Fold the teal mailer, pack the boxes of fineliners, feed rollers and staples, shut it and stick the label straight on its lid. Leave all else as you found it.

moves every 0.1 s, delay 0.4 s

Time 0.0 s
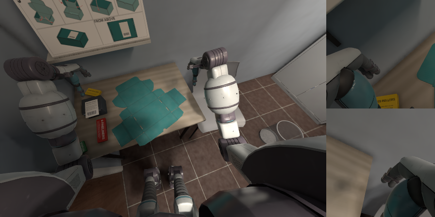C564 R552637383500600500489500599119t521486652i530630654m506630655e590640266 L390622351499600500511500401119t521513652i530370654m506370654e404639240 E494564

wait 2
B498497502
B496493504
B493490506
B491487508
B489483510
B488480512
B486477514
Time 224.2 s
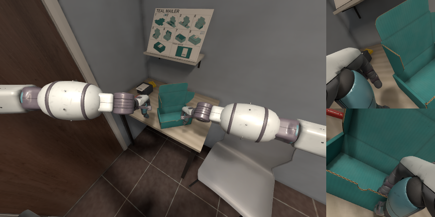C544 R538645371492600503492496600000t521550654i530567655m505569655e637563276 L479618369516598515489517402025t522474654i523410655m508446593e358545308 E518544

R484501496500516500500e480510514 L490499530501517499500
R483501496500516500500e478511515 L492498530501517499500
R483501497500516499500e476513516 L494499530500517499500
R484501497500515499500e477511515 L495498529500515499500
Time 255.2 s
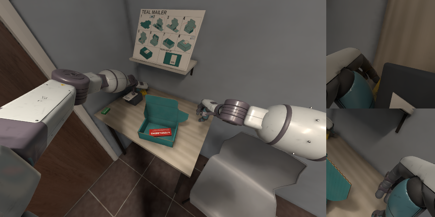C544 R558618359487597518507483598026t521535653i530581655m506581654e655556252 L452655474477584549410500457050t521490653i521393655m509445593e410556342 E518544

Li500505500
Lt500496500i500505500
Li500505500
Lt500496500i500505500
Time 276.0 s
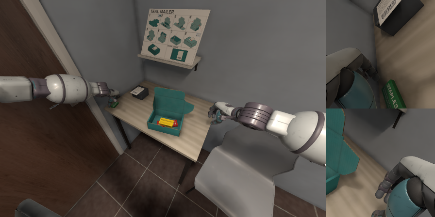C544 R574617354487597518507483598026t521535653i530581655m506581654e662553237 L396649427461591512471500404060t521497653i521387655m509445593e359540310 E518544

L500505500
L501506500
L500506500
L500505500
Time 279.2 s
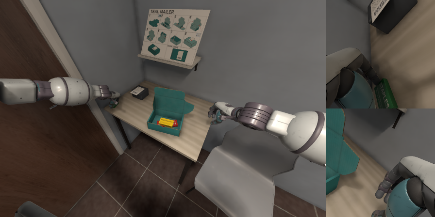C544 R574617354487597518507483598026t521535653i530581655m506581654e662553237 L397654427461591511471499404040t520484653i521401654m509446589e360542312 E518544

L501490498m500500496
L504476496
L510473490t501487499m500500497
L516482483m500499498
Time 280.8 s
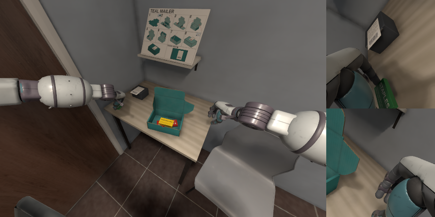C544 R574617354487597518507483598026t521535653i530581655m506581654e662552237 L417640406461591512470500405040t521484653i521401655m509445579e354537304 E518544

L522494479t500487499i502512499m500499499e503498503
L522494479e503496504
L522493480e504496505
L521495479
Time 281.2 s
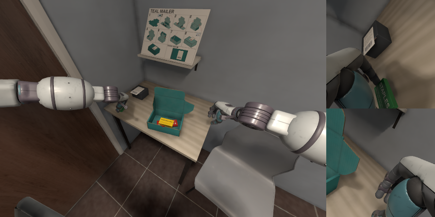C544 R574617354487597518507483598026t521535653i530581655m506581654e662552237 L425637398461591512470500405040t521484653i521401655m509445579e353538304 E518544

L522492480
L522495478
L522494479500500500500
L521493479
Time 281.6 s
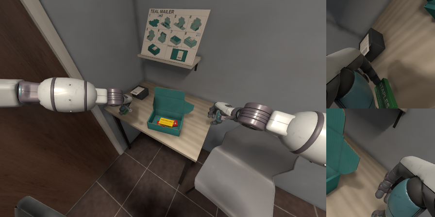C544 R574617354487597518507483598026t521535653i530581655m506581654e662553237 L435634388461591513470500405041t521484653i522401655m509444578e355537305 E518544

L521493479e506496508
L522494479e508497510
L516495485e507498508
L507498493e504500504
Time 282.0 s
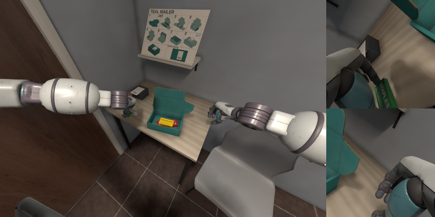C544 R574618354487597518507483598026t521535653i530581655m506581654e662553237 L443632381461591513470500405041t521484653i522401655m509444578e356538307 E518544

Le501499501
hold
L500500500
L507498494
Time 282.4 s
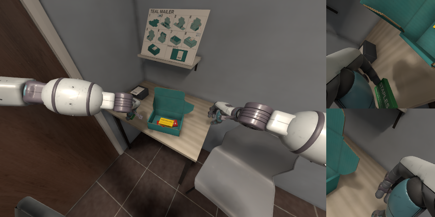C544 R574617354487597518507483598026t521535653i530581655m506581654e661553237 L450630374461591513470501405041t521484653i522401655m509444578e359537310 E518544

L515496486
L521494480
L522493479e512496513
L523494481
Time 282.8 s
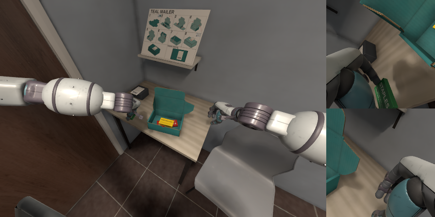C544 R574617354487597518507483598026t521535653i530581655m506581654e662553237 L450630373461591512470500405041t521484653i522401655m509444578e359537311 E518544

L526496484
L527498485
L527498486
L528498489e526500521
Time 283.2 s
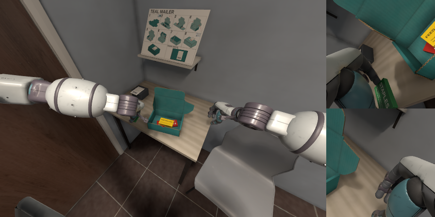C544 R574617354487597518507483598026t521535653i530581655m506581654e662553237 L458627366461591513470501405041t521484653i522401655m509444578e363537314 E518544

L530500492e530499523
L531502494e531500523
L531503495e530503521
L531502498e531501520
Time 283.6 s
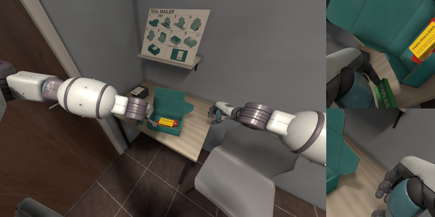C544 R574617354487597518507483598026t521535653i530581655m506581654e662553237 L469626360461591513470501405041t521484653i522401655m509444578e371537322 E518544

L530501500
L530502502
L530502503
L528502508
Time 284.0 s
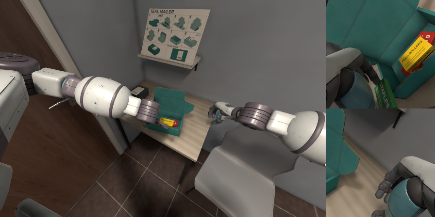C544 R574617354487597518507483598026t521535653i530581655m506581654e662553237 L483627357461591512470500405041t521484653i522401655m509444578e387537333 E518544

L526502514e525501511
L524502518e524498510
L524502519e523499509
L522511519e521505508
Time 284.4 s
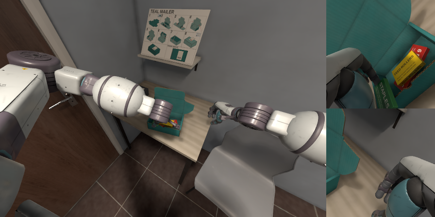C544 R574617354487597518507483598026t521535653i530581655m506581654e662553237 L494628358461591512470500405041t521484653i522401655m509444578e396539338 E518544

L519520520e519512506
L513530517e516515505
L507533513e512516503
L502526507
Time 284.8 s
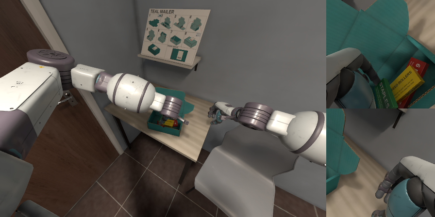C544 R574617354487597518507483598026t521535653i530581655m506581654e662553237 L504629365461591512470500405041t521484653i522401655m509444578e406539342 E518544

L500511503
hold
hold
hold
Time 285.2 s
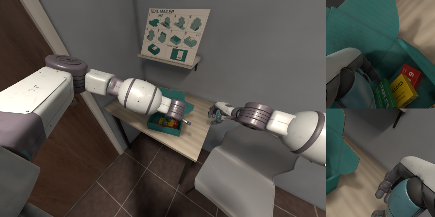C544 R574617354487597518507483598026t521535653i530581655m506581654e661553237 L508641371461591512470499405041t521484653i522401655m509444578e414544345 E518544

L500502500
L500504500
L500505500
L500505500
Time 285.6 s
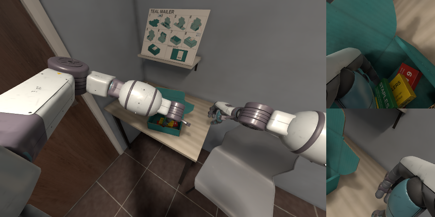C544 R574617354487597518507483598026t521535653i530581655m506581654e662553237 L509642372461591512470500405041t521484653i522401655m509444578e414546345 E518544

L500506500
L500507500
L500499500
hold
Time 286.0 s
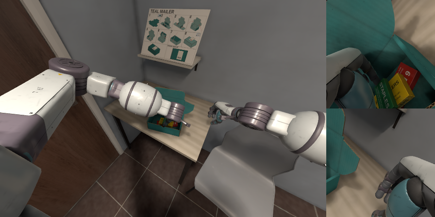C544 R574617354487597518507483598026t521535653i530581655m506581654e662553237 L509643372461591512470500405041t521484653i522401655m509444578e414547345 E518544

Lt503487499
hold
hold
hold
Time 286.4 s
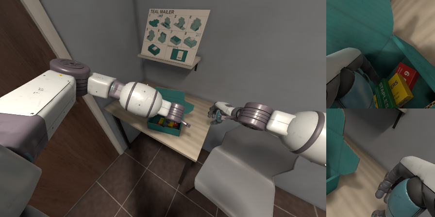C544 R574617354487597518507483598026t521535653i530581655m506581654e662553237 L509644372461591513470500405041t520484653i522401655m509444578e415547345 E518544

Lt500494500i500506500
Lt499500500i500501500
Lt500501500i500499500
hold
Lt500501500i500499500
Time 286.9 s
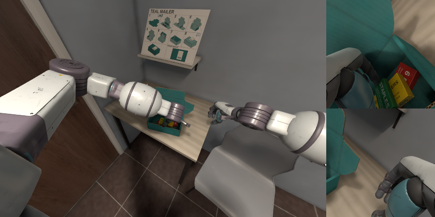C544 R574617354487597518507483598026t521535653i530581655m506581654e662553237 L509644372461591512470500405043t521485653i521400655m509444578e414547345 E518544

Li500499500
Lt500504500i500496500
hold
Lt500502500i500498500m500501502
Lm500501507
Lt501499500
Lm500500507
Lm500500507
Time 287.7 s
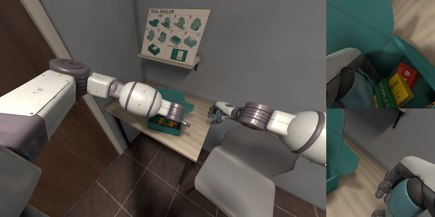C544 R574617354487597518507483598026t521535653i530581655m506581654e662553237 L509644372461591512470500405048t521489653i521396655m509444578e414547345 E518544

Lm500500506
Lm500501505
R499500505500501504500t500496500i500504500m500504500 L499493499t500496500i500503500
R498501515501502510500t500493500i500507500m500507500 L499479498500501498500t500493500i500506500
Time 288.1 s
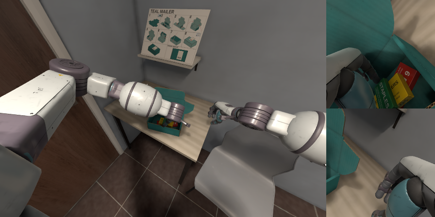C544 R574617354487597518507483598026t521535653i530581655m506581654e662553237 L509644372461591512470500405048t521489653i521396655m509445586e414547345 E518544

R498502522502502516500 L498473498502502494500t500490500i500509500e480487495
R498503525502503518500 L496479499503504488500t500496500i500505500e466492489
R498503525502503518500 L493489498504505484500t500497500i500505500e458500484
R496503525502503518500 L492492499504505482500t500497500i500503500e454503481
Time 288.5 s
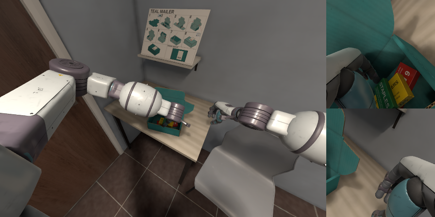C544 R574617355485597518507483598027t521534653i530582655m506582654e662553237 L508643372461591512470500405046t521488653i521396655m509446592e414547345 E518544

R496503525502503518500 L492494499504505481500t500501500i500501500
R497503525502503518500 L493494500504505481500t500493499i501509499m500500499
R497503524502503518500 L495495501506505482500t500499500i500501500m500499500
R497504524502503518500 L496499504509505484500t500496500i500504500
